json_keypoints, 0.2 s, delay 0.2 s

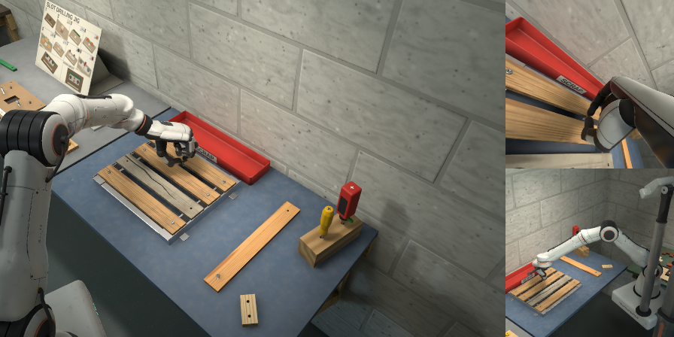R 591 455 937, 9 -28 -96, 99 -5 10, 0, tips 24 52 155, 26 77 157, 10 63 90, -14 60 80, -31 59 73. Base. Camera 251 -463 1875, 39 59 -71, 84 -54 2
{"arm": {"points": [581.2, 488.6, 1051.5, 581.5, 455.9, 935.6, 601.4, 454.9, 937.7], "thumb": [24.5, 52.4, 154.7], "index": [26.2, 77.2, 156.9], "middle": [9.7, 63.4, 89.9], "ring": [-14.1, 60.4, 80.1], "little": [-31.3, 58.8, 73.0]}, "base": [0.0, 0.0, 0.000]}

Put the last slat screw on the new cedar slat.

{"arm": {"points": [654.4, 400.6, 1050.3, 655.2, 367.7, 934.4, 675.6, 366.6, 936.7], "thumb": [25.0, 60.9, 150.7], "index": [27.8, 69.6, 152.9], "middle": [9.2, 63.9, 89.4], "ring": [-14.7, 61.1, 79.4], "little": [-30.6, 59.3, 72.4]}, "base": [0.0, -0.1, 0.000]}
